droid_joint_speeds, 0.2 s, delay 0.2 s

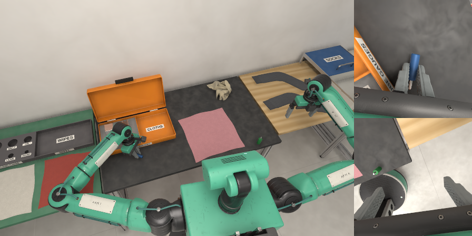R joints 143 80 -113 107 -73 116 -146, 430 -499 234, -1 0 -100, -10 -100 0, 110. L joints 82 71 -80 116 103 -91 -77, 468 336 22, -14 -21 -97, -85 53 1, 14. Torso joints 456. Base. Camera -170 224 1142, 60 -10 -79, -17 -98 0

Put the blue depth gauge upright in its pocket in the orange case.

[0.00, 0.00, 0.00, 0.00, 0.00, 0.00, 0.00, 0.00, 0.30, -0.35, -0.01, 0.45, -0.62, -0.58, 0.67, 1.00, 0.000, 0.000, 0.000, 0.00]
